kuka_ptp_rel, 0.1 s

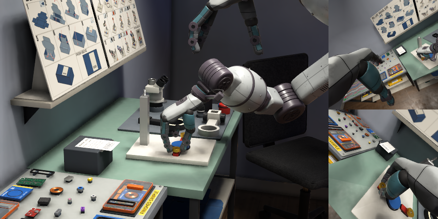R joints 72 8 -52 98 16 -89 41, 743 146 48, 1 0 -100, 97 25 1, 9, tips 19 37 154, 24 78 156, 8 55 88. L joints 95 87 -35 123 85 -86 35, 567 445 426, 0 0 -100, -100 0 0, 119, tips 22 14 152, 30 -130 154, 6 -130 154. Torso joints 411. Base. Camera 436 1715 662, 21 -93 -30, -98 -22 1

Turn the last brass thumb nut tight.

R: GRIP(13.2)
R: SET_thumb({thumb_x 0.4, thumb_y -2.7, thumb_z 0.4})
R: SET_index({index_x 0.3, index_y 2.5, index_z 0.5})
